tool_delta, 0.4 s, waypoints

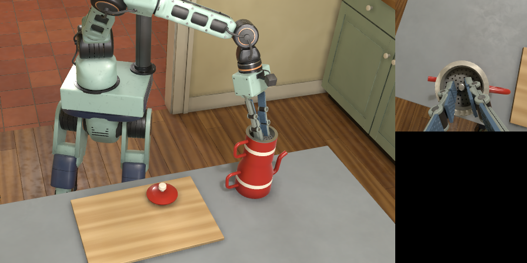R 242 886 1218, 27 94 -22, -65 1 -76, 20. Camera 1094, 4 59 80, 100 -7 0

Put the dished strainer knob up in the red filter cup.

R501513469500500500501
